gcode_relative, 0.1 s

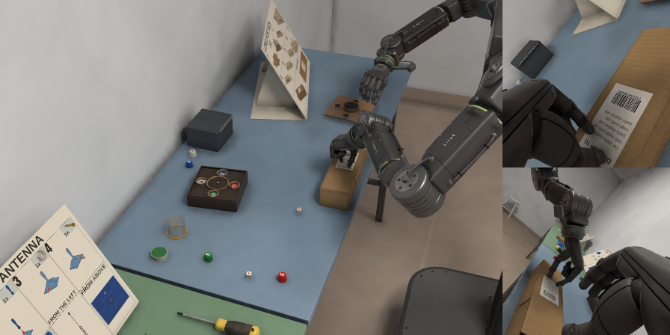R 418 -133 942, 9 55 -83, 13 82 56, 40, tips 13 13 105, 18 65 105, 3 66 105, -11 66 102, -23 67 92. L 449 85 860, -1 -6 -100, -90 43 -2, 10, tips 11 -22 105, 13 -52 105, 5 -37 62, -9 -34 55, -18 -33 50. Base. Camera 170 1531 1920, 29 -75 -60, -94 -35 -3

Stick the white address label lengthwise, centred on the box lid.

T1 G91 G1 X-0.4 Y-0.1 Z0.2 A0.0 B0.0 C0.0 S39.9
T2 G91 G1 X-0.1 Y-9.9 Z-1.3 A0.2 B0.0 C0.0 S6.5
T2 M100 (thumb) 1.0 -1.6 -0.5
